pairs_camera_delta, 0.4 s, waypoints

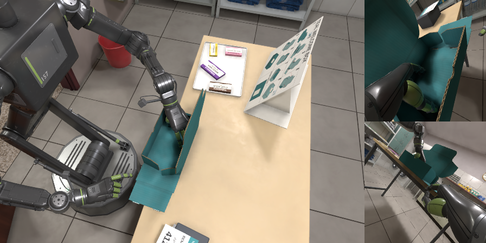R -236 254 1042, 59 25 77, 73 -58 -36, 0, tips 33 78 95, 29 110 121, 5 40 64, -10 37 59, -22 38 55. L -27 53 1097, 1 56 83, -50 -71 49, 94, tips 15 7 124, 24 -101 125, 6 -104 125, -10 -40 66, -22 -39 60. Base. Camera 1759, 0 -55 -83

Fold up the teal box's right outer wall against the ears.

R: position x=+1 y=+4 z=+17 rotation rx=+0.5 ry=+2.8 rz=+1.8 thumb thumb_x=+0 thumb_y=+0 thumb_z=+0 index index_x=+0 index_y=+1 index_z=+0 middle middle_x=+0 middle_y=+0 middle_z=+0 ring ring_x=+0 ring_y=+0 ring_z=+0 little little_x=+0 little_y=-1 little_z=+1 | L: position x=-4 y=+4 z=+12 rotation rx=+1.2 ry=-0.7 rz=+1.2 grip=-15 thumb thumb_x=-1 thumb_y=-3 thumb_z=+1 index index_x=+0 index_y=+0 index_z=+0 middle middle_x=+3 middle_y=+5 middle_z=+2 ring ring_x=+0 ring_y=+0 ring_z=+0 little little_x=+1 little_y=+0 little_z=+0
